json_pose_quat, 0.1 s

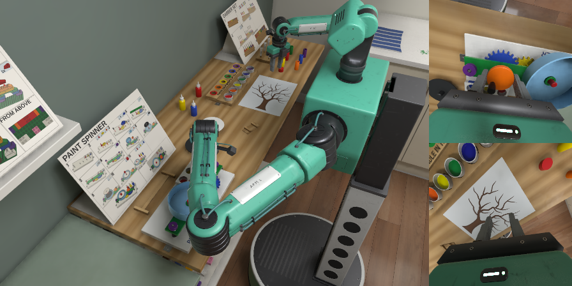R 413 -460 122, 1 1 -100, -46 -89 -1, 38. L 415 284 83, 1 0 -100, 0 100 0, 56. Base. Camera 1 1052 1050, 33 -66 -68, -90 -44 0
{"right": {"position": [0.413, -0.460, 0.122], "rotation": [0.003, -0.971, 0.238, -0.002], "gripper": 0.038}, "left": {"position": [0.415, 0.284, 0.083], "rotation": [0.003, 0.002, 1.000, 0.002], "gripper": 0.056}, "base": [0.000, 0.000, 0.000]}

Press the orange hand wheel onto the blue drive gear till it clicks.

{"right": {"position": [0.415, -0.459, 0.122]}, "left": {"position": [0.415, 0.285, 0.084], "rotation": [-0.001, 0.001, 1.000, 0.001], "gripper": 0.046}}
